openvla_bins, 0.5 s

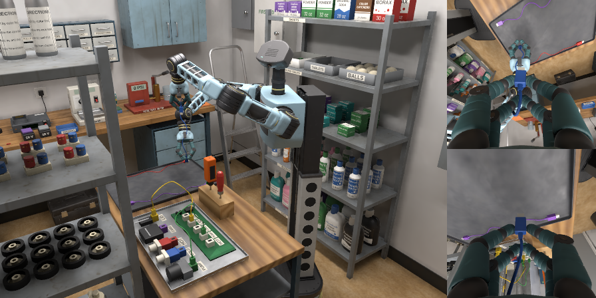R -184 42 1792, 8 99 -11, 99 -7 8, 16, tips 19 -17 131, 19 15 131, -19 10 131, -19 -8 131. L -196 -199 1653, -1 72 69, -100 5 -6, 10, tips 18 11 130, 19 -15 131, -19 -5 130, -19 4 130. Base. Camera 884, -2 -91 -40

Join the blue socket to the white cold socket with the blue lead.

129 127 129 128 128 128 0 128 155 112 128 92 98 128 91 97 128 161 97 128 128 128 128 128 128 0 128 128 128 128 128 128 128 128 128 128 128 128 128 128 128
